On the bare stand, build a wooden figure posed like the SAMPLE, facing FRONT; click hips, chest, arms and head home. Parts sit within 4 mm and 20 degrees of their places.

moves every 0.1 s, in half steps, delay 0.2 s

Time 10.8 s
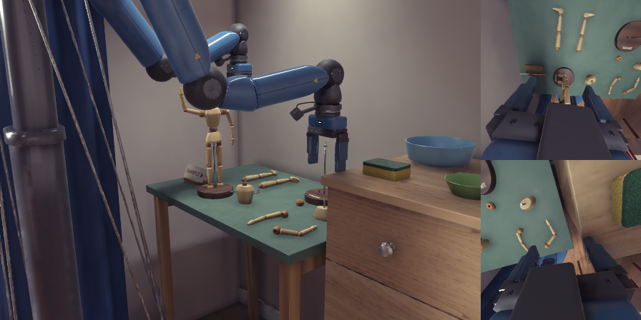C513 R556573527500600500550500413094e482519497 L501542652500600500550500413094e440509608

hold
R502482494502500494500 L504508485503500497500
R507458483507500488500 L515522461510502491500
R511438474512500483500 L520532433515502485500
R513430471512500481500 L521530411517502481500
R511436474510500482500 L519526399517502477500
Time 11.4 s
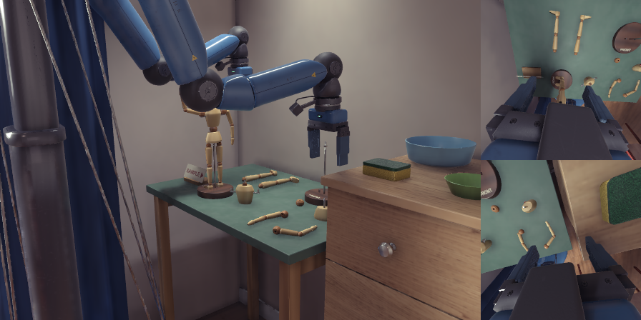C513 R558565524508600505550500413094e479521494 L504547645506600507549503413094e436514601

R508452482506500485500 L517520399514500473500
R505470489504500491500 L513516403509500473500
R502488496 L513514410508500475500
L510512426507500479500
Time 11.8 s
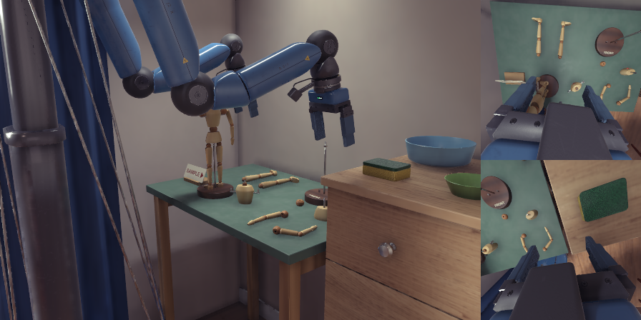C513 R560554519519598511550500413094e476522492 L508552622525595517549503413094e422521587

L508508445504500485500
L505504467502500490500
hold
L501500498
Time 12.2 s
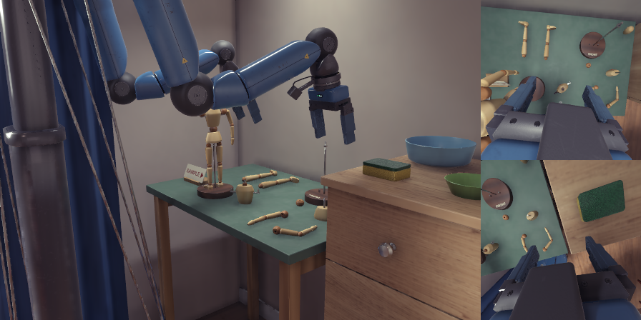C513 R560554520519598511550500413094e476522492 L510553609536591521550500413094e414524581

hold
hold
B502500496
B506499487
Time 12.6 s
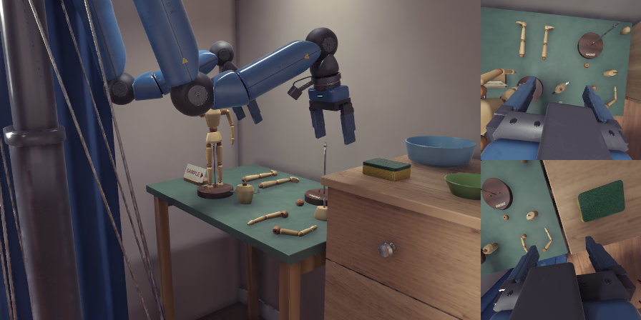C513 R560554520519598511550500413094e476522492 L510553609537591521550500413094e414524581

L500500500 B511498474
B516497461
B521496449
B525495440
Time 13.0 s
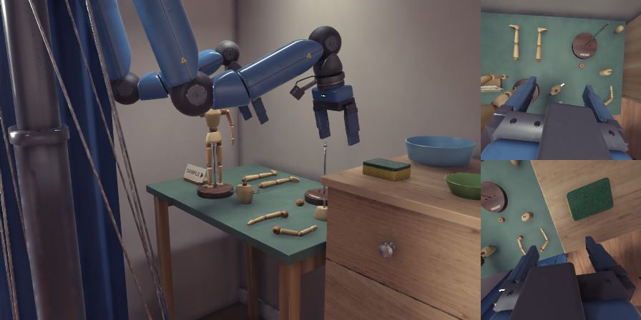C513 R563554510520598509543500410094e478522488 L520553603538591518543500410094e422524582

B528495434
B529494429
B530493427
B529493427
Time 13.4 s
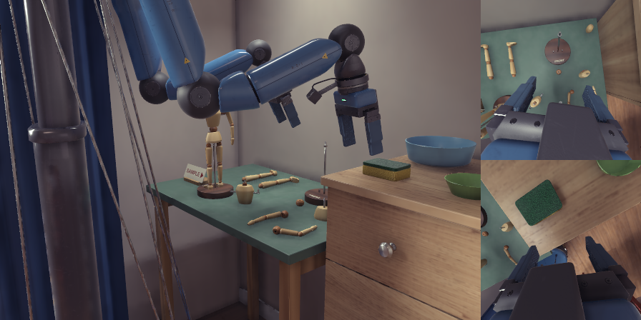C513 R570554482521598505525500403094e481522478 L546554582541591510524500403094e446524581

B528494430
B526495435
B524496442
B520496451
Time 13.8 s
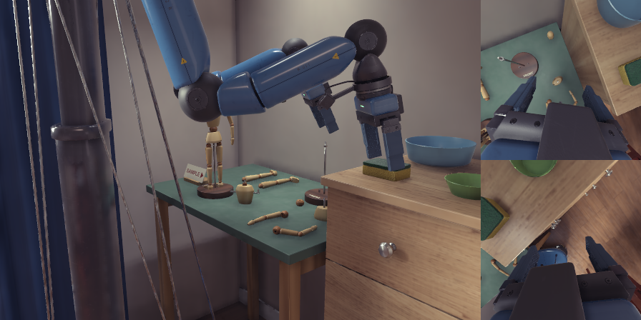C513 R570554451522598501503500400094e483522466 L569554554542591501503500400094e471524575

B515497462
B510498475
B505500488
hold
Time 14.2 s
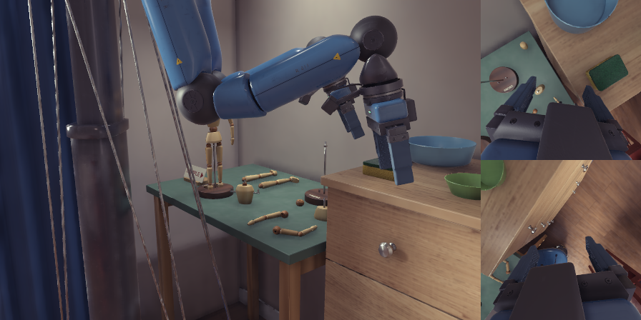C513 R568554434521598498491500400094e482522460 L579554536542591496491500400094e484524569

hold
hold
hold
hold
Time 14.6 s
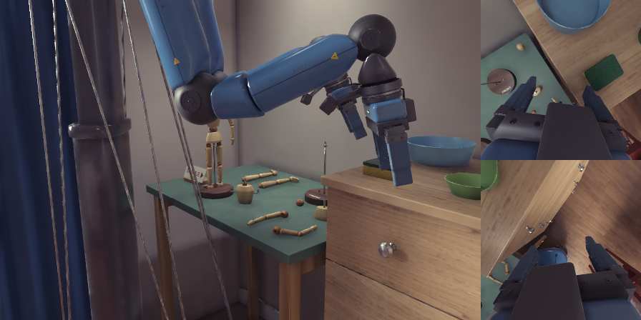C513 R567554434522598498490500400094e482522460 L578553536542591496490500400094e484524569

L485516530499496506460
L464530567498490510460
L450540592496486514460
L444544604496484515460
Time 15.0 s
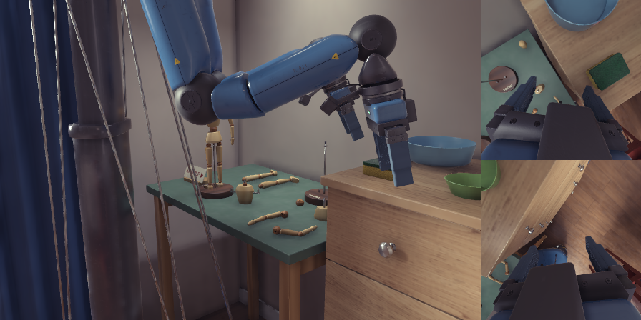C513 R567554433521598498490500400094e482522460 L575557543538592497494499400092e480525571

L443548608496484515472
L444548604497486516500
L445548603497486516500
L445548603497484516500
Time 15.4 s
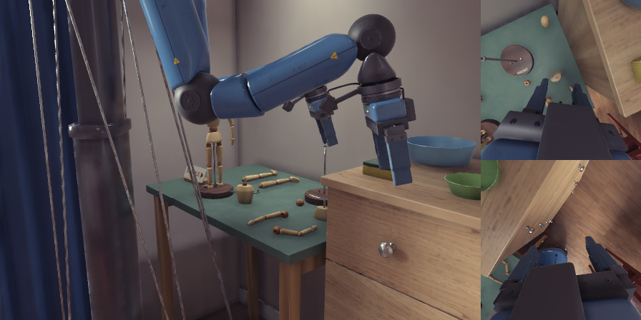C513 R567554434522598498490500400094e482522460 L563567566528596497506495400049e469525575

L444546604497484516500
L444546604497484516500
L443548606497484516500
L445546607497484516500
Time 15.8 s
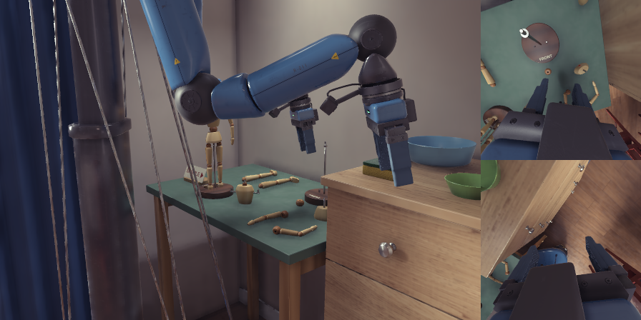C513 R567554434522598498490500400094e483522460 L551578589516599496518493402049e463525574

L446546605499484517500
L446546605498484519500
L446546605497484518500
L445546607497486516500
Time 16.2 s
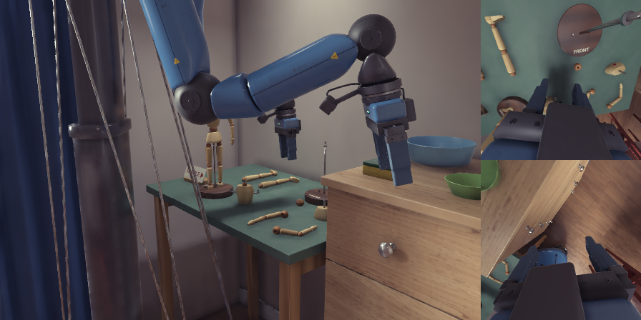C513 R567554434522598498490500400094e482522460 L538588612504600494531493405049e467525575

L445544607499486517500
L445544607499484517500
L445544607499484517500
L446544605499486517500
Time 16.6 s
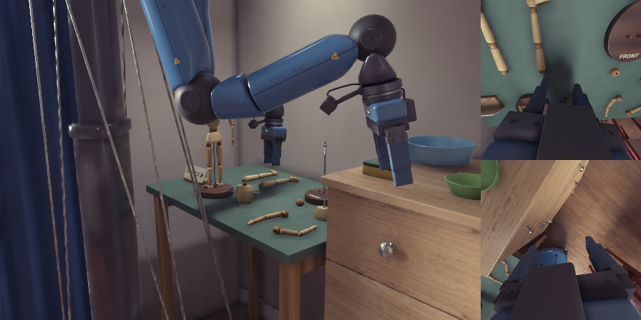C513 R567554434522598498490500400094e482522460 L526599635493599491543495410049e477525584

L450540600497486516500
L456536592498488514500
L465526570500492511500
L478516547501494509500
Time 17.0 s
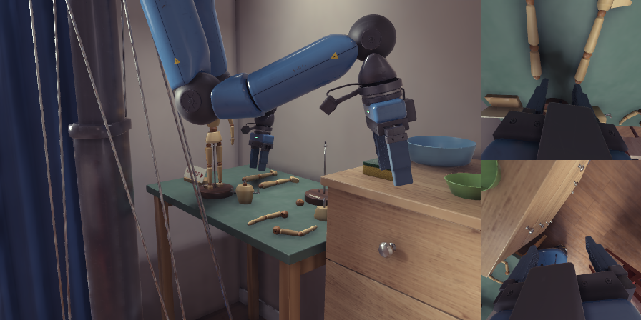C513 R567554434522598498490500400094e482522460 L515608657482598486552498415049e486520602

L487510531501496507500
L491506522500496504500
L493504512
hold
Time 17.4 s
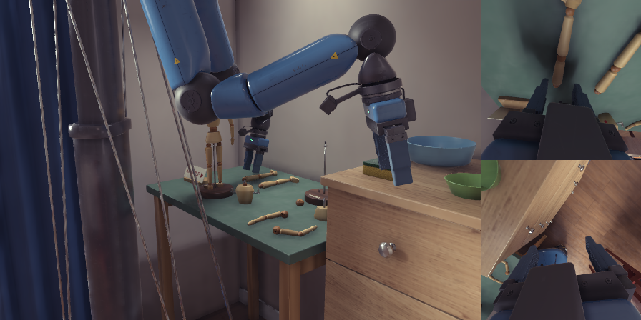C513 R567554434522598498490500400094e482522460 L511611665478596485556500417049e490515613

hold
hold
L497518497
L492536494
L491536496
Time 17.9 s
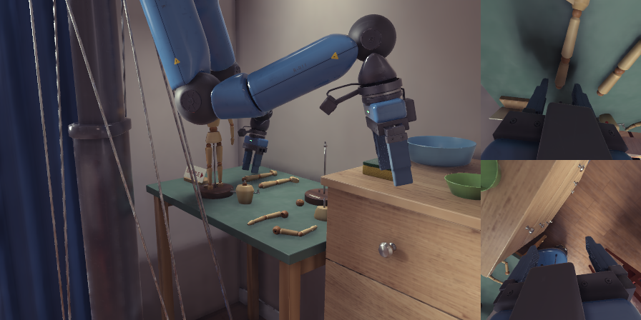C513 R567554434522598498490500400094e482522460 L510612665478596485556500417049e490514615

L494526498501502498460
L496516498501502498460
L496510498500500500460
hold
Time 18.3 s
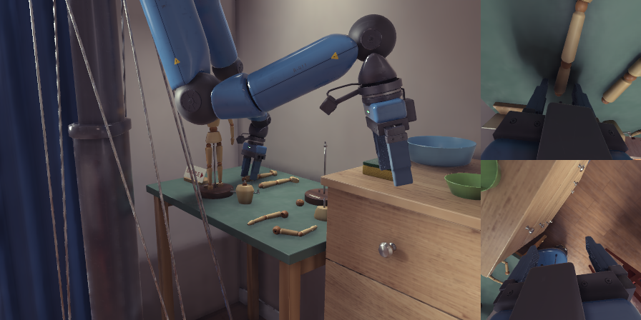C513 R567554434522598498490500400094e482522460 L509619664478597485555500417049e492511619

L501500498502500501465
hold
L500500500500500500500
hold
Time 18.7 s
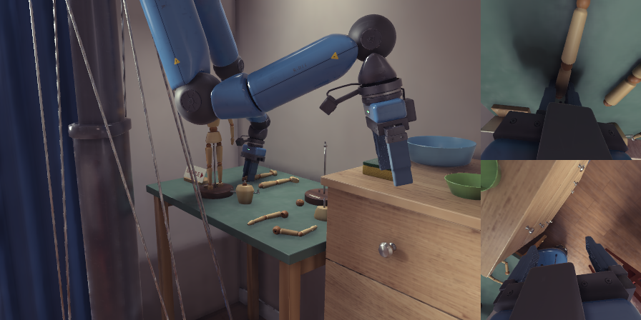C513 R567554434522598498490500400094e482522460 L508620664478597486556501417022e493510619

hold
hold
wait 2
L499500502
hold
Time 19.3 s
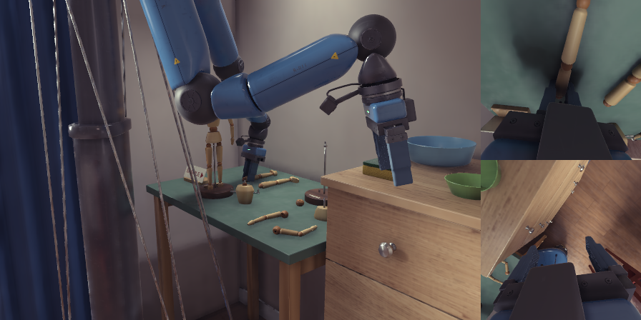C513 R567554434522598498490500400094e482522460 L508620664478597486556500417022e493510620

hold
hold
L500480500
L502458494498498499500
L515448465487486499500
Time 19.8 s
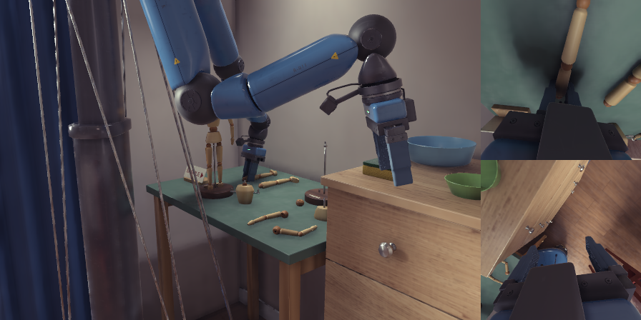C513 R567554434522598498490500400094e482522460 L508620664478596486556500417022e492512618

L529446438476474500500
L540452423470468500500
L547456416466464498500
L549458412463462499500
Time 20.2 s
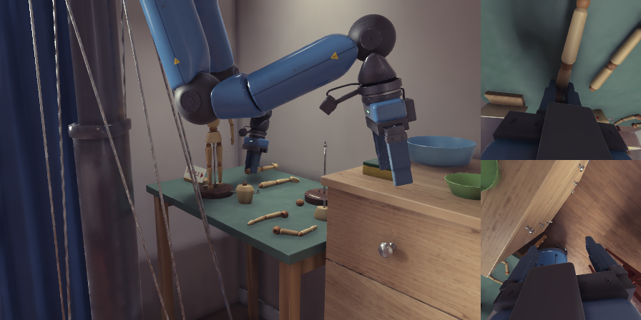C513 R567554434522598498490500400094e482522460 L513608655481594472566491425022e489516610

L549456412463460499500
L548454414464460498500
L550454415464462498500
L550454415463462499500
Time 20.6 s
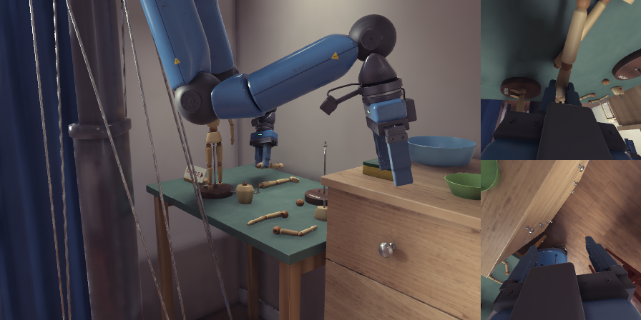C513 R567554434522598498490500400094e482522460 L523599637494584445584475452022e488518606

L552454416463462499500
L551452417463462499500
L549448421461462499500
L545440426460464498500
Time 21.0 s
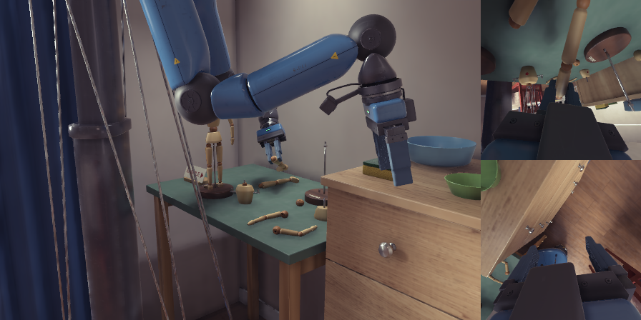C513 R567554434522598498490500400094e482522460 L534589618512566426593466485022e485521599

L542432433457468499500
L537422440454472500500
L531412448452476499500
L526404455451480498500
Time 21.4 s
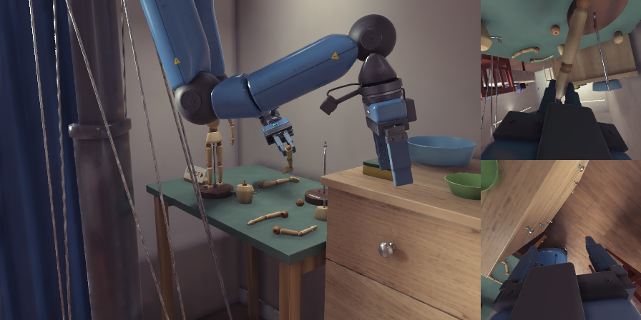C513 R567554434522598498490500400094e482522460 L544576603533542416592467519022e480523591

L524400460451482498500
L522398464450484500500
L521398466449484498500
L520402469451484498500
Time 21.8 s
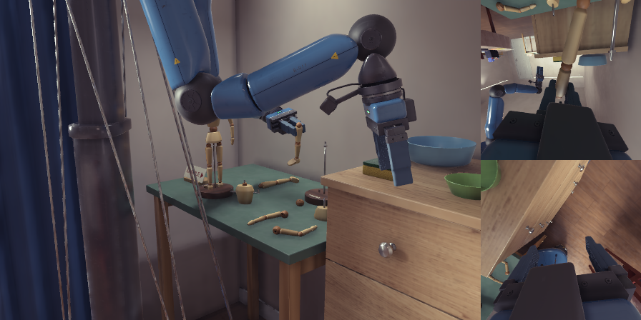C513 R567554434522598498490500400094e482522460 L550555593546512412588478543022e475525584

L517410470454486500500
L514428478463490499500
L510450487473492497500
L505472493486494498500
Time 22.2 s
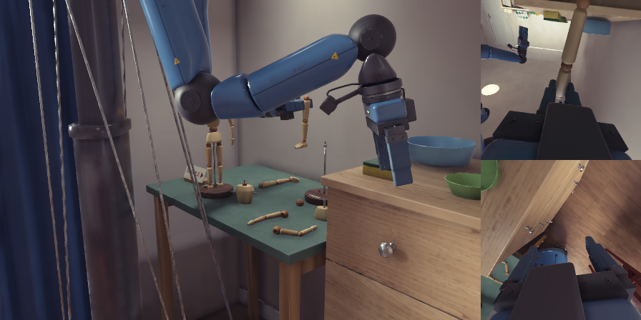C513 R567554434522598498490500400094e482522460 L554535586555482418583495556022e469525576

L501490498494498499500
hold
hold
L500502500
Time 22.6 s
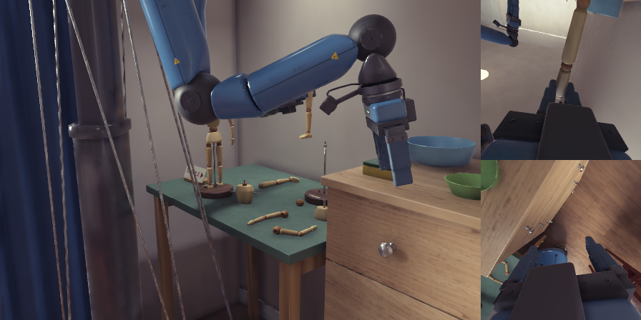C513 R567554434522598498490500400094e482522460 L555530585557474422581500559022e468525574

R500506500e500508500 L500508500e500508500
R500520500e500520500 L500518500e500520500
R500532500e500532500 L500530500e500532500
R500542500e498540499 L500542500e500538500
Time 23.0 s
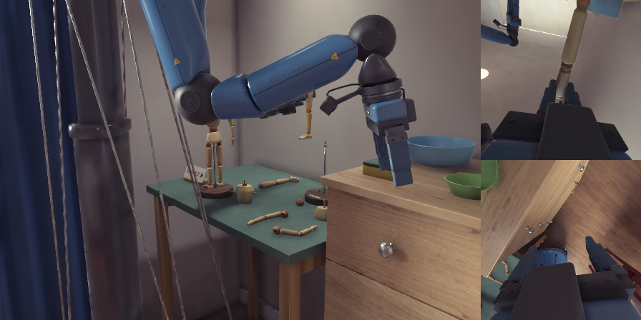C513 R567555434522598498490500400094e482524460 L555531585557474422581500559022e468527575

R500552500e497542501 L500552500e502542501
R500548500e497542501 L500548500e502542501
R498542499e500542500 L500542500e500540500
R500538500e500540500 L500540500e500540500
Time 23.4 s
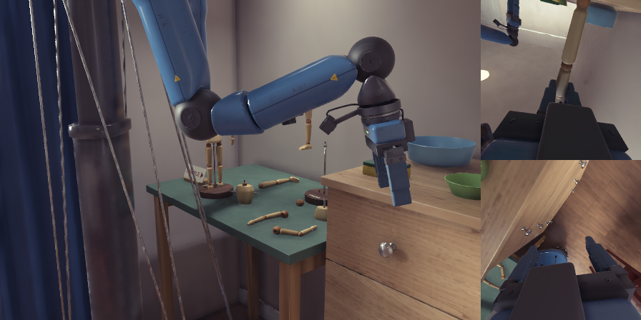C513 R567566434521598498490500400094e482533460 L555541585557474422581500559022e468536575

R500538500e500540500 L500540500e500540500
R500538500e500540500 L500538500e500540500
R500538500e500540500 L500536500e498540499
R500538500e500540500 L500538500e498540499
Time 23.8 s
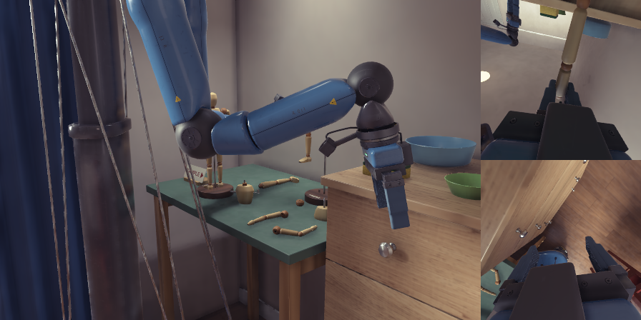C513 R567575434522598498490500400094e482542460 L555551585557474422581500559022e468545575

R500538500e500540500 L500538500e498540499
R500538500e500540500 L500538500e500540500
R500538500e500540500 L498538499e498540499
R498530499e503540499 L497530501e497540497
